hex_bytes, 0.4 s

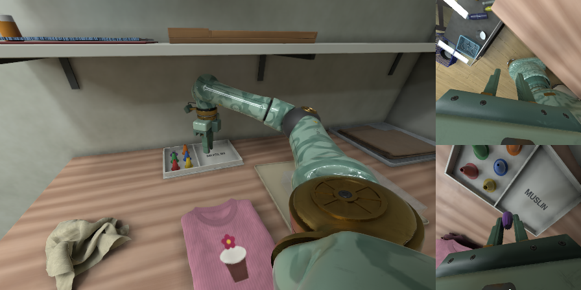R -35 335 532, 0 100 -2, 39 1 92, 21. L -330 290 -130, 0 100 0, 77 0 64, 34. Base. Head -60 31. Camera 424, 0 52 86, 100 0 0

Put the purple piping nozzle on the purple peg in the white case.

CB483B7F6807816AC4E15800800800800800800B0E800800800800800
